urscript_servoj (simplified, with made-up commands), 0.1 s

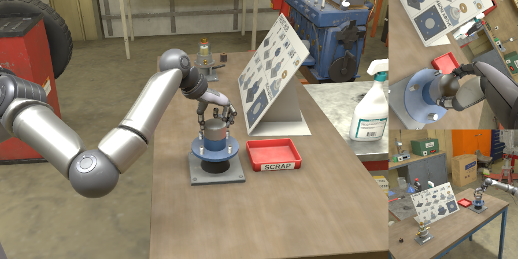R joints 141 110 62 114 58 89 -140, 383 -481 137, -1 -1 -100, 77 -63 0, 48, tips 14 9 105, 20 69 105, 6 70 105, -8 36 47. Torso joints 740. Base. Camera -306 -914 619, 69 50 -52, 57 -82 -3
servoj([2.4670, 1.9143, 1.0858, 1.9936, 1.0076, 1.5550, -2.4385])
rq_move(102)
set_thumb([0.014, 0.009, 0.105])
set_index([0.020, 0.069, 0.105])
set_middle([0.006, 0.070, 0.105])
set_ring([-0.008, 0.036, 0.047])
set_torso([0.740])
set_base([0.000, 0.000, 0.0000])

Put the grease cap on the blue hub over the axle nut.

servoj([2.4585, 1.9255, 1.0715, 1.9958, 0.9969, 1.5336, -2.4354])
rq_move(149)
set_thumb([0.018, 0.052, 0.090])
set_index([0.018, 0.046, 0.100])
set_middle([0.005, 0.047, 0.098])
set_base([0.000, 0.000, 0.0004])
